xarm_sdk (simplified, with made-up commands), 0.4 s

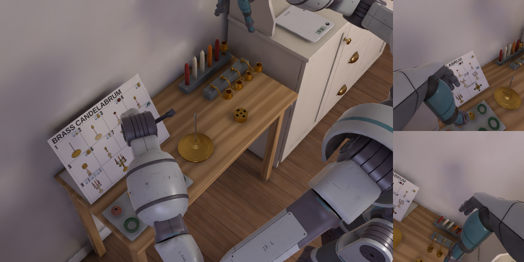R 679 -139 469, 0 0 -100, 100 0 0, 119, tips 21 -14 152, 30 130 154, 6 130 155. L 639 355 325, -4 -22 -97, -99 17 1, 73, tips 22 -11 153, 30 -104 155, 6 -105 154. Base. Camera -68 888 1485, 41 -45 -79, -75 -67 -1
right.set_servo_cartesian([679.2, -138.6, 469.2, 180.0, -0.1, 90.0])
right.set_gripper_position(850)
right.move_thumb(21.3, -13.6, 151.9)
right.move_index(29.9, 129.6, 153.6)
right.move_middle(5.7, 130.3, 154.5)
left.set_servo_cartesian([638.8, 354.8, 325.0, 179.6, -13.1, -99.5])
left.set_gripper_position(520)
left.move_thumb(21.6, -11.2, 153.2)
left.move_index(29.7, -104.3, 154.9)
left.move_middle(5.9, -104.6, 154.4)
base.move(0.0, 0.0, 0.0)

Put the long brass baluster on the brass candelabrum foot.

right.set_servo_cartesian([679.6, -138.6, 469.1, 180.0, 0.0, 90.0])
left.set_servo_cartesian([663.3, 375.0, 226.3, 180.2, -21.9, -106.0])
left.set_gripper_position(452)
left.move_thumb(21.4, -15.8, 153.2)
left.move_index(29.7, -97.1, 154.9)
left.move_middle(6.0, -97.5, 154.5)
